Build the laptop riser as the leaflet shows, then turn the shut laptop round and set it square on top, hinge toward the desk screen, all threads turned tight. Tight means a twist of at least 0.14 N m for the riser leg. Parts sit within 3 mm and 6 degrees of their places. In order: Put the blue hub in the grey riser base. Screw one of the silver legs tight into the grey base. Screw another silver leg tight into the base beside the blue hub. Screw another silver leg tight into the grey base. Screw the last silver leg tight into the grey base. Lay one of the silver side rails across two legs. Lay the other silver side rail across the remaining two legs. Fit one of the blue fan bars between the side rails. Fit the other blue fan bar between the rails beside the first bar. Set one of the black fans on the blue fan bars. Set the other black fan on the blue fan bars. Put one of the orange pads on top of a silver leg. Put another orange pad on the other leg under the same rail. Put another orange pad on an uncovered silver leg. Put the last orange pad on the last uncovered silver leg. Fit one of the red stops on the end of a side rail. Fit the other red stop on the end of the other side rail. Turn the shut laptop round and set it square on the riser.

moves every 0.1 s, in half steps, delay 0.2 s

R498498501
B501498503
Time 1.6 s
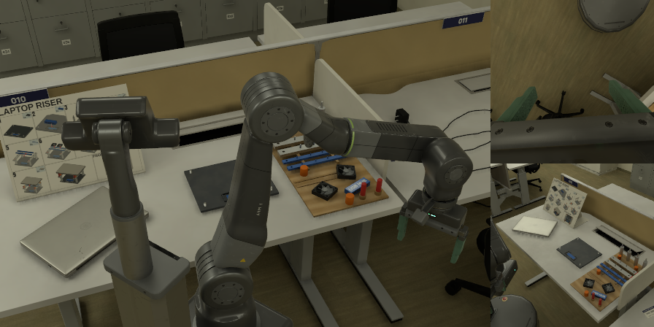C538 R591738471500600500419500558110e505645471

R498500501 B504493510
B508487520
B513480530
B517474540
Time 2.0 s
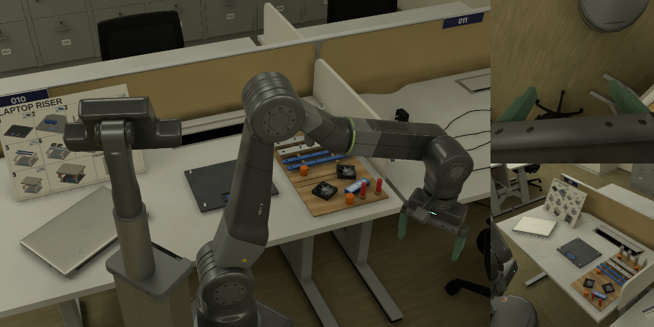C538 R592738473500600500418500557110e506645471

B521468549
B525463557
B528459564
B531456569
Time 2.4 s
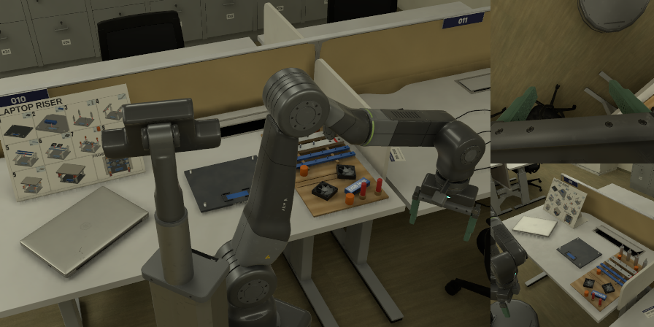C538 R603738488500600500411500546110e516645475

B533453574
B534450578
B535449581
B536449581
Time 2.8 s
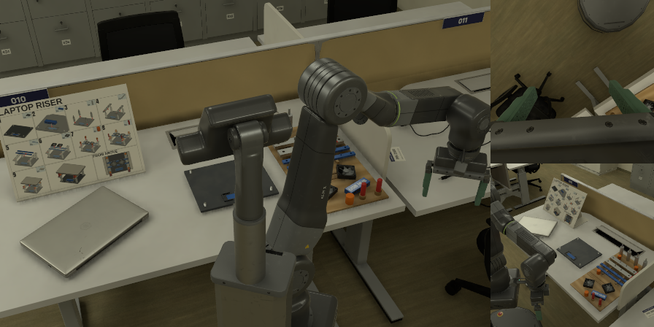C538 R617738516500600500403500526110e534645485

B537449581
B536450579
B534452576
B531454572
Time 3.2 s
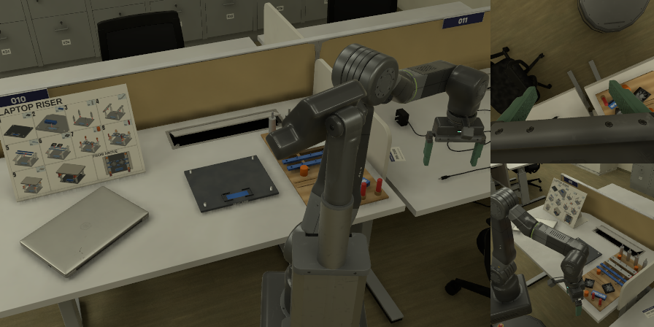C538 R624738546500600500400500505110e551645500

B529458566
B526462560
B522467552
B518471544
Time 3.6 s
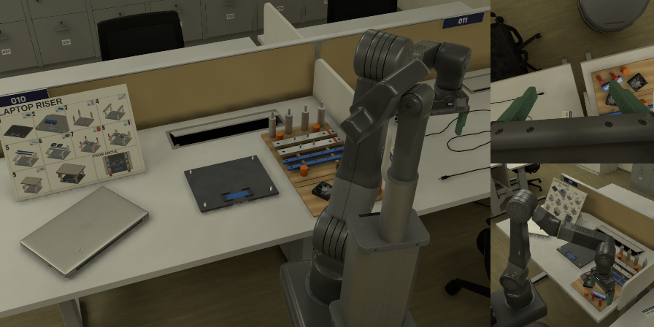C538 R625738581500600500402500481110e564645517

B515477534
B511484525
B506491515
hold
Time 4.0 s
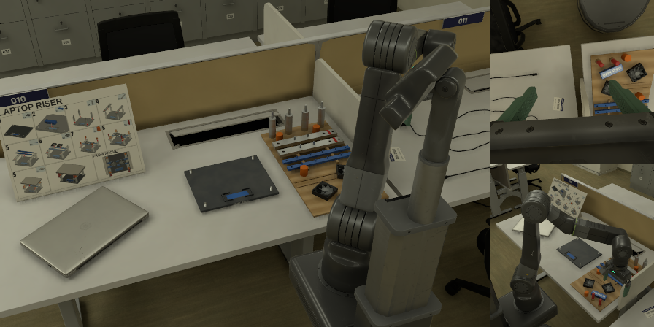C538 R621738599500600500405500469110e569645529

hold
hold
hold
hold
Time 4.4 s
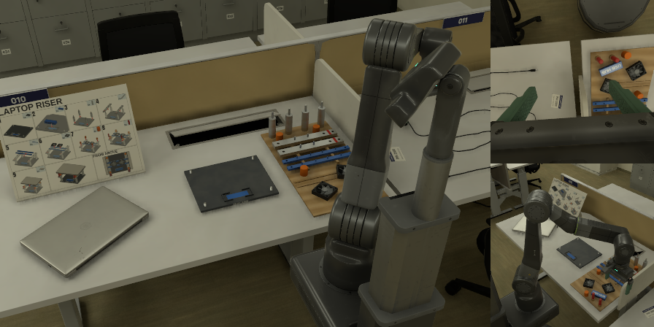C538 R620738601500600500405500468110e570645531

hold
R480498499500522500489
R460498501500548500468
R439498503500572500500
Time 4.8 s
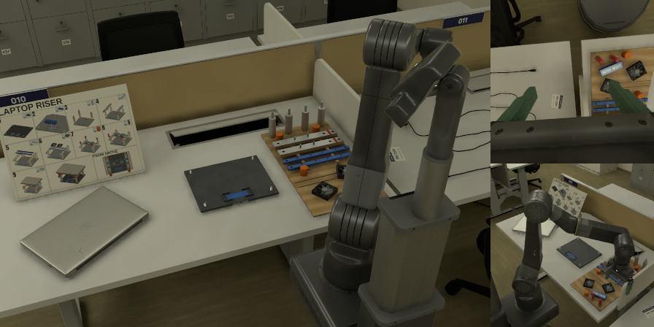C538 R620738601500600500405500469110e570645531

R429500505500588500460
R422500505500598500460
R424502504500598500460
R434510502500590500469
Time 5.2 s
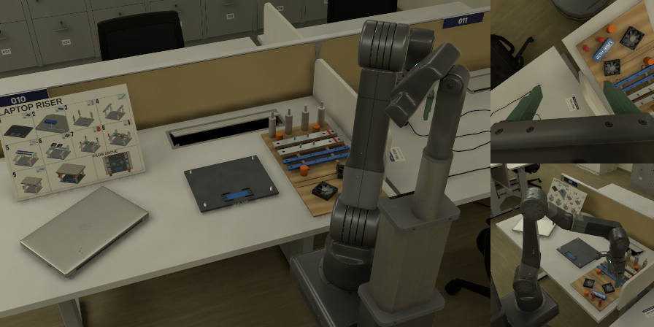C538 R607738603500600500403500525082e566644528

R448520504500576500500
R458536504501546502500
R466552501
R475560501
